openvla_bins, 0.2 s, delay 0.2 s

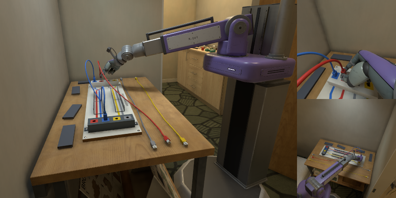R -283 -148 1202, -65 75 10, -24 -33 91, 0, tips 16 36 122, 16 59 122, 7 32 70, -8 29 64, -17 31 56. Base. Camera 349, 0 -94 -35

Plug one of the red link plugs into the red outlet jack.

128 128 128 128 128 128 0 128 128 128 128 128 128 128 128 128 128 128 128 128 128 128 128 128 128
